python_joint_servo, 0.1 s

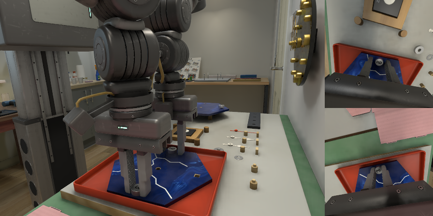R joints 86 19 -116 88 -62 -3 58, 528 -171 40, 0 0 -100, -98 -19 0, 17. L joints 83 -7 -114 74 -66 0 93, 498 -19 40, 0 0 -100, 98 19 0, 35. Torso joints 841. Base. Camera 737 -382 234, -57 79 -22, 82 57 -5
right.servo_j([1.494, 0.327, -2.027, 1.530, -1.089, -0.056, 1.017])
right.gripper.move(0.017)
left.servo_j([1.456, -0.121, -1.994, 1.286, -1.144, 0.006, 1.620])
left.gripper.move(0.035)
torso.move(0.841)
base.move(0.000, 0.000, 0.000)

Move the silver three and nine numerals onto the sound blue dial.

right.servo_j([1.492, 0.326, -2.028, 1.526, -1.087, -0.057, 1.014])
right.gripper.move(0.000)
left.servo_j([1.458, -0.120, -1.995, 1.289, -1.144, 0.005, 1.617])
left.gripper.move(0.036)
